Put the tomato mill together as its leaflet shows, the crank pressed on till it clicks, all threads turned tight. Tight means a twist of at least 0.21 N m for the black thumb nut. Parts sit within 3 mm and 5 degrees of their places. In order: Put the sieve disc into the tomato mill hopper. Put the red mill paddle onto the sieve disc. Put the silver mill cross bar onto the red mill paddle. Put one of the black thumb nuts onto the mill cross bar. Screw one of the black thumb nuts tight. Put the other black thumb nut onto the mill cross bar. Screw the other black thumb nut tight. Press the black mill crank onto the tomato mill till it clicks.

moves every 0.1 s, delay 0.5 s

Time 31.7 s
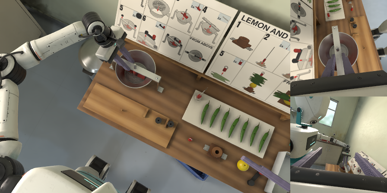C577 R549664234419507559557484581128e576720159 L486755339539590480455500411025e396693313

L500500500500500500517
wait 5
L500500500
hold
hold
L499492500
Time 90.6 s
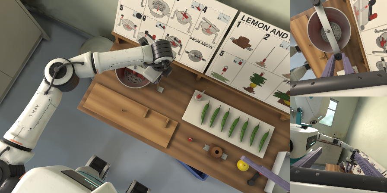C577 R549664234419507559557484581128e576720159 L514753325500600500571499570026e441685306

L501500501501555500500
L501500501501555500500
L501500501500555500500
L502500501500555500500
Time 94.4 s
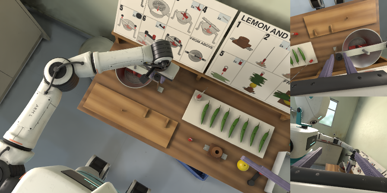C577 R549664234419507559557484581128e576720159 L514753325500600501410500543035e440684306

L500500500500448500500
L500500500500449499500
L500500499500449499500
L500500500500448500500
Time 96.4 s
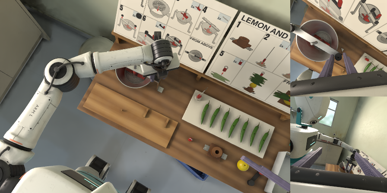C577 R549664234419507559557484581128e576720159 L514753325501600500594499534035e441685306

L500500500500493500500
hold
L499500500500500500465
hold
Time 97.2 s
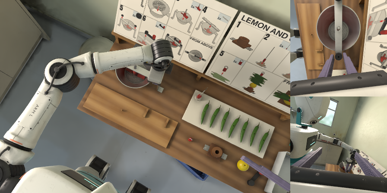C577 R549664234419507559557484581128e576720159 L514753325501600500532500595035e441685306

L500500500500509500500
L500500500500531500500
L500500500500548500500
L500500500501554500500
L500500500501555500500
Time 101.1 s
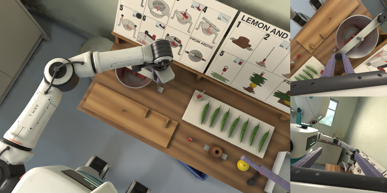C577 R549664234419507559557484581128e576720159 L514753325500600500452500588026e440684306

L500500500500451500500
L500500500500449500500
L500500500500448500500
L500500500499448500500
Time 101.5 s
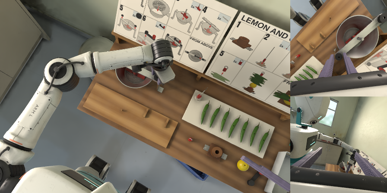C577 R549664234419507559557484581128e576720159 L514753325500600500451500587035e441684306

L500500500499449499500
L500500500500449500500
L500500500500448500500
L500500500500448500500
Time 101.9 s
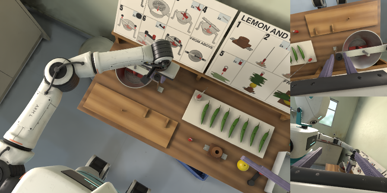C577 R549664234419507559557484581128e576720159 L514753325500600501407500538035e441684306

L500500500500449500500
L500500500500449500500
L500500500500448500500
L500500500500448500500
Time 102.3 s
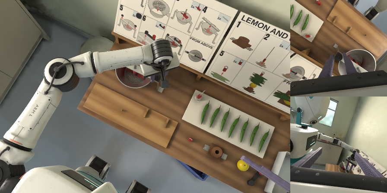C577 R549664234419507559557484581128e576720159 L514753325500600500408500461035e441685306

L500500500500449499500
L500500500500449499500
L500500500500448500500
L500500500500448500500
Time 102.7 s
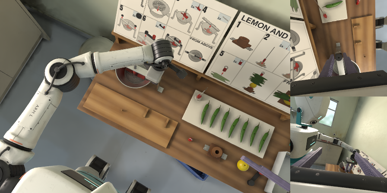C577 R549664234419507559557484581128e576720159 L514753325500600500462500407035e441685306

L500500500500449500500
L500500500499449500500
L500500500499448500500
L500500499500448500500
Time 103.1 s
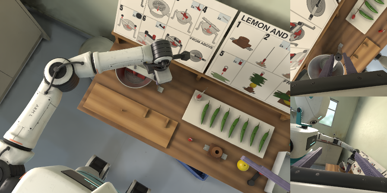C577 R549664234419507559557484581128e576720159 L514753325501600500539500408035e440685306

L500500500500449500500
L499500500500449500500
L499500500500448500500
L500500500500448500500
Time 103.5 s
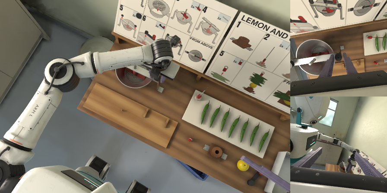C577 R549664234419507559557484581128e576720159 L514753325500600500596499472035e441685306

L500500501500449500500
L500500500500450500500
L500500500499466500500
L500500500499487500500
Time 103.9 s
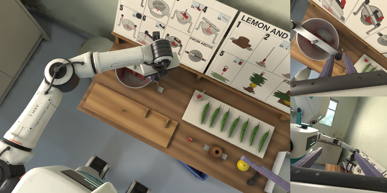C577 R549664234419507559557484581128e576720159 L514753325501600500592499539035e440685306

hold
L500500500500500500465
hold
hold
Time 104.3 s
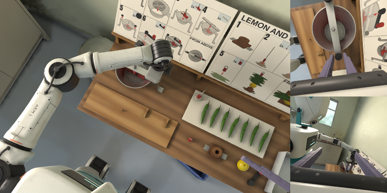C577 R549664234419507559557484581128e576720159 L514753325501600501538499592035e440685306

hold
L500500500500502500500
L500500500500519500500
L500500500501541500500
L500500500501552500500
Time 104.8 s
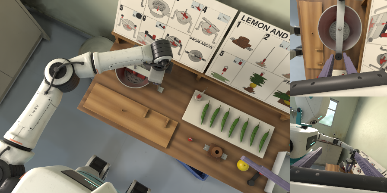C577 R549664234419507559557484581128e576720159 L514753325501600500527500596035e440686306

L500500500501554500500
L500500500501555500500
L500500501501555500500
L501500501500555500500
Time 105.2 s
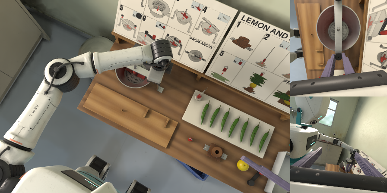C577 R549664234419507559557484581128e576720159 L514753325501600500546500589026e440685306

L501500501500555500500
L501500501501555500500
L501500501501556499500
L501500501500556499500
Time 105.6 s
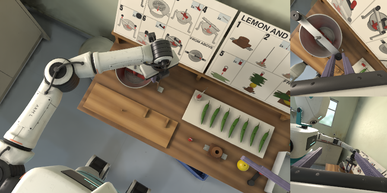C577 R549664234419507559557484581128e576720159 L514753325500600500597500526026e441685306

L501500500500555500500
L502500500500555500500
L502500500500555500500
L501500500500555500500
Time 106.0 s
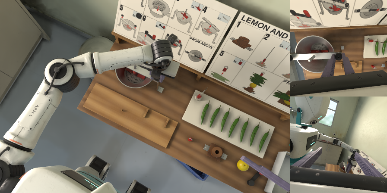C577 R549664234419507559557484581128e576720159 L513753325500600500589500455026e441685306

L501499500500555499500
L501499500500555499500
L501499500500555500500
L501499500500555500500
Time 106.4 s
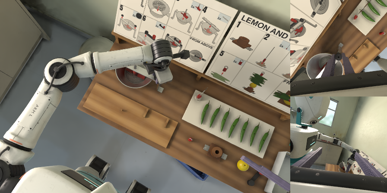C577 R549664234419507559557484581128e576720159 L513753325500600500525500403026e441685306

L501499500500555500500
L501499500500555500500
L501499500500555500500
L501499500500555500500
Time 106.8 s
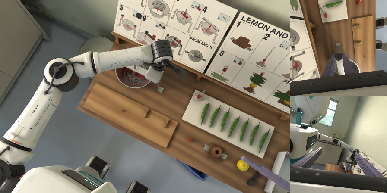C577 R549664234419507559557484581128e576720159 L513753325500600500445500416025e441685306

L501499500500555500500
L501499500500555500500
L501499500500554500500
L501499500500537500500
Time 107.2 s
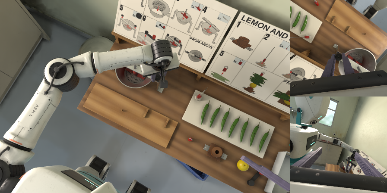C577 R549664234419507559557484581128e576720159 L513753325500600500401500484025e441685306

L501499500500515500500
hold
hold
L501499500500499500510
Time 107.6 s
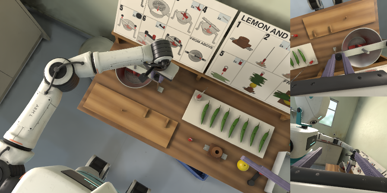C577 R549664234419507559557484581128e576720159 L513753325500600500422500563025e441685306

hold
hold
hold
hold
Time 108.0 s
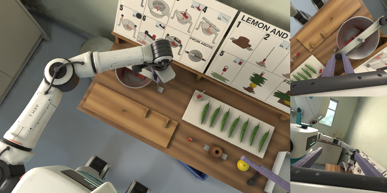C577 R549664234419507559557484581128e576720159 L514753325500600500447500585025e441685306

hold
L499500500500498500500
L500500500500482500500
L500500500500462500500
L500500500500451500500
L500501500500449500500
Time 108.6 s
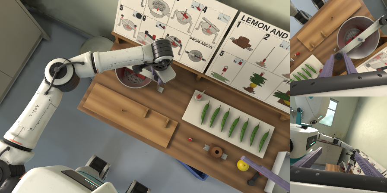C577 R549664234419507559557484581128e576720159 L514753325500600500447500585035e441684306

L500501500500449500500
L500500499500448500500
L500500499500448500500
L500500500500449500500
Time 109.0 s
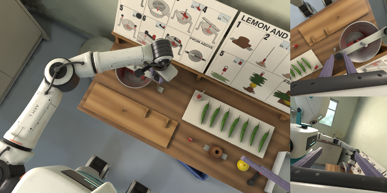C577 R549664234419507559557484581128e576720159 L514753325500600500425500566035e441684306

L500500500500449500500
L500500500500448499500
L500500500500448499500
L500500500499448500500
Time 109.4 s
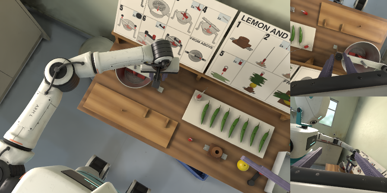C577 R549664234419507559557484581128e576720159 L514753325500600500400500494035e441685306

L500500500499449500500
L500500500500449500500
L500500500500448500500
L500500500500448500500
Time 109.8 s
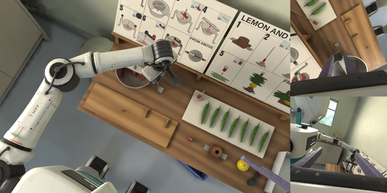C577 R549664234419507559557484581128e576720159 L514753325500600501433501425035e441685306

L500500500500449500500
L500500500500449500500
L500500500500448500500
L500500500500448500500
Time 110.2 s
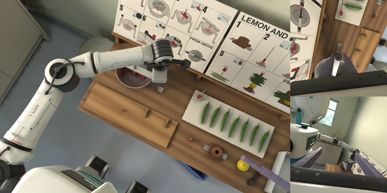C577 R549664234419507559557484581128e576720159 L514753325500600500506500400035e441685306

L500500500500449500500
L499500500500449500500
L499500500500448500500
L500500500500448500500
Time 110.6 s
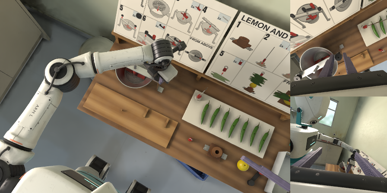C577 R549664234419507559557484581128e576720159 L514753325500600500581500441035e441685306

L500500500500449500500
L500500500500449500500
L500500500500448500500
L500500500500450500500
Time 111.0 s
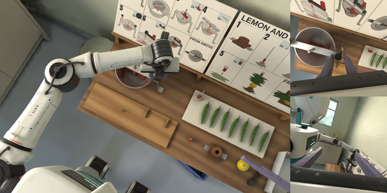C577 R549664234419507559557484581128e576720159 L514753325500600500600500506035e441685306

L500500500499466500500
hold
L500500500500498500500
L500500500500500500465
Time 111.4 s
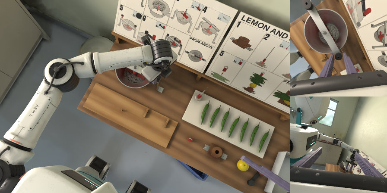C577 R549664234419507559557484581128e576720159 L514753325501600500567499575035e440685306

hold
hold
hold
hold
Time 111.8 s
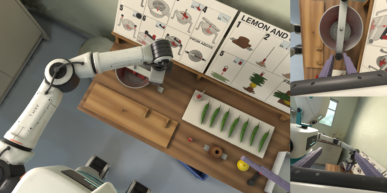C577 R549664234419507559557484581128e576720159 L514753325501600500522500597035e441686306

hold
L500500500500501500500
L500500500500518500500
L500500500501540500500
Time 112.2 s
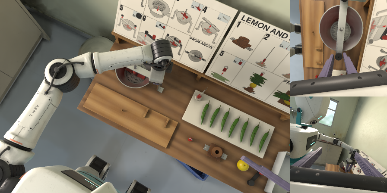C577 R549664234419507559557484581128e576720159 L514753325500600500522500597035e441686306

L500500500501552500500
L500500500501554500500
L501500500501554500500
L501499500501554500500
